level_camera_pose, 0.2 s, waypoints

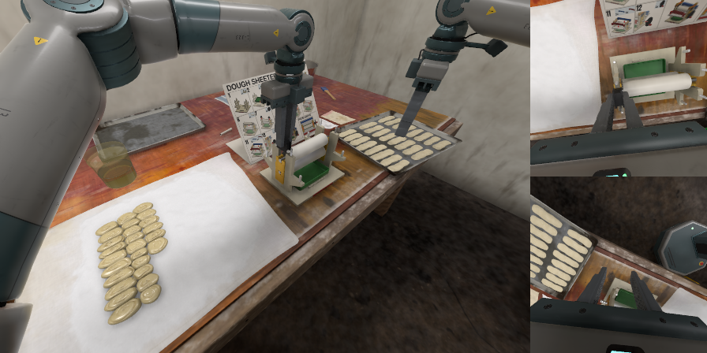R 374 282 510, -1 100 0, -57 -1 -82, 53. L 53 325 513, 0 100 0, 79 0 62, 20. Base. Head 0 42. Camera 516, 0 67 74, 100 0 0
R593570378499600500443499418053 L513581378500600500579500562020 B500500500 E500500

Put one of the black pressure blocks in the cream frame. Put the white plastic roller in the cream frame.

R593570377 L513582378500600500578500562000 E499500
